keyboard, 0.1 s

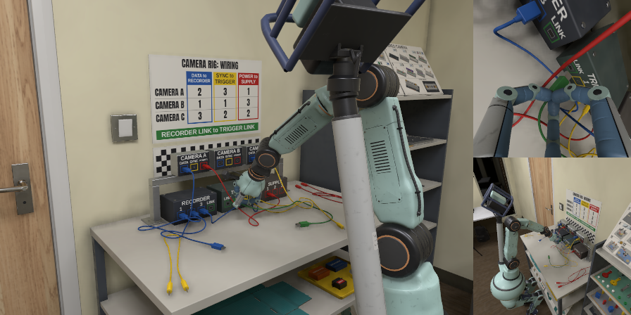R 9 392 1165, -35 79 51, 49 -31 82, 2, tips 0 -8 133, 7 4 129, -7 7 133. Base. Camera 1296, 0 20 98, 100 0 0

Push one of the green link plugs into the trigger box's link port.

> a2 f4 w3 x2 thumb 0 -1 1
